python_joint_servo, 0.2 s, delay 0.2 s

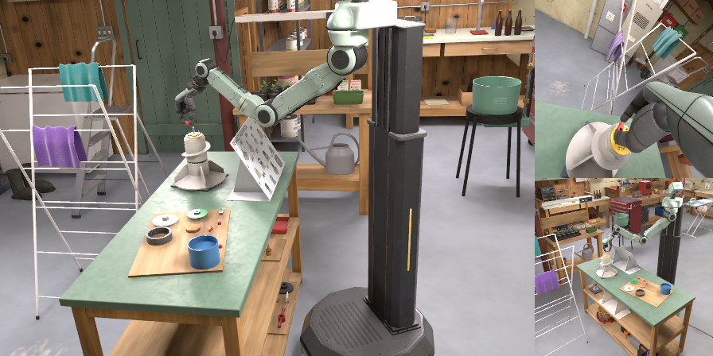R joints 48 49 77 -1 -90 4, 596 -547 318, 1 3 -100, 62 -79 -2, 10, tips 20 36 148, 21 78 149, 8 54 78, -13 51 69. Torso joints 704. Base. Camera 888 1737 982, -25 -89 -39, -95 30 -7
arm.servo_j([0.838, 0.857, 1.337, -0.016, -1.567, 0.075])
arm.gripper.move(0.010)
arm.move_thumb(0.020, 0.036, 0.148)
arm.move_index(0.021, 0.078, 0.149)
arm.move_middle(0.008, 0.054, 0.078)
arm.move_ring(-0.013, 0.051, 0.069)
torso.move(0.704)
base.move(0.000, 0.000, 0.000)

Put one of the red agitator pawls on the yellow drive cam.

arm.servo_j([0.936, 0.855, 1.306, 0.042, -1.472, -0.049])
arm.gripper.move(0.000)
arm.move_thumb(0.020, 0.041, 0.147)
arm.move_index(0.021, 0.074, 0.148)
arm.move_ring(-0.013, 0.050, 0.070)
